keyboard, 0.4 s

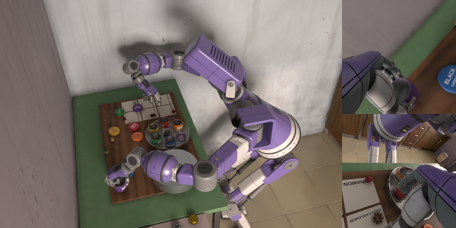R -164 1280 1539, 0 100 0, 82 0 -57, 78, tips 15 0 125, 24 94 126, 6 93 126, -10 40 66. L -295 1331 1040, 0 100 0, 100 0 -8, 45, tips 15 -15 124, 24 -75 125, 6 -75 125, -10 -41 58. Base. Camera 1396, -3 67 75, 100 5 0

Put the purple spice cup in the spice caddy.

L> d49 r39 w56 q1 l1 x15 ring 0 -1 -2
